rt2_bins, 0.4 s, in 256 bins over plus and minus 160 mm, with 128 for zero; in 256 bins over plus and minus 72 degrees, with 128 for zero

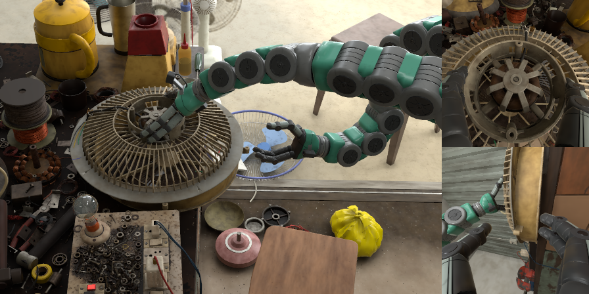R 740 -47 30, 81 51 29, 25 15 -96, 74, tips 0 -46 146, 12 45 147, -12 45 147. L 988 88 135, 74 10 -67, 14 -99 0, 126, tips 0 78 143, 12 -75 145, -12 -76 144. Camera 435 1195 1163, 24 -70 -67, -94 -35 3

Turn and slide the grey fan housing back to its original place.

0 128 128 128 128 128 128 105 128 128 128 128 128 128 128 128 128 128 128 133 128 128 128 9 128 128 128 128 128 128 128 128 128
